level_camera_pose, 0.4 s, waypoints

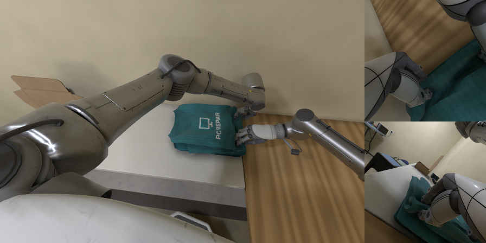R 268 633 355, -46 88 10, -88 -46 7, 4, tips 17 42 134, 25 62 136, 6 63 135, -11 58 132. L 284 635 509, -42 88 21, -90 -43 3, 4, tips 17 -42 133, 24 -62 135, 7 -63 135, -11 -58 131. Base. Head 20 53. Camera 695, 0 80 60, 100 0 0
R567658339454588510412454507004t500500500i500500500m500500500r500500500 L571659377458588521410457503004t500500500i500500500m500500500r500500500 B500500500 E500500

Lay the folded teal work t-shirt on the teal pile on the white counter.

R569658338454588509412454507000t501516494i498490497m500496498r500498499 L573658377458588521410457503000t501487496i499508497m500504498 E501500
